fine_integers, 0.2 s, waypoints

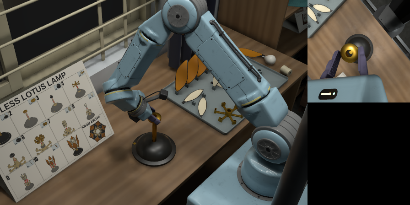R 444 59 174, -32 -54 -78, -87 50 2, 45. Base. Camera -205 781 1139, 50 -54 -67, -73 -69 2
44372,5922,17410,12697,-21678,4234,4521,0,0,0

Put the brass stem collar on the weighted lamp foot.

44309,5882,16070,12820,-21852,4130,3542,-2,-1,0
